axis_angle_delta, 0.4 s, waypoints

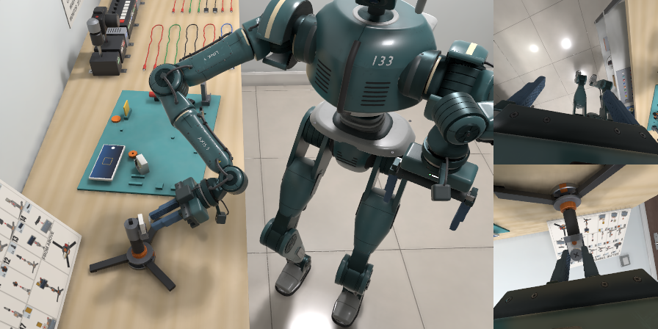R 535 -278 139, 70 -61 -37, 66 75 0, 23. L 387 253 372, 0 0 -100, 0 -100 0, 110. Base. Camera 1003 269 1025, -59 -37 -71, -53 85 0

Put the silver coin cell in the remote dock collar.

right position: 0.7 -0.6 -0.1; rotation: 0.00 0.02 -1.00 0.4; gripper: 0.0
left position: 0.0 0.0 0.0
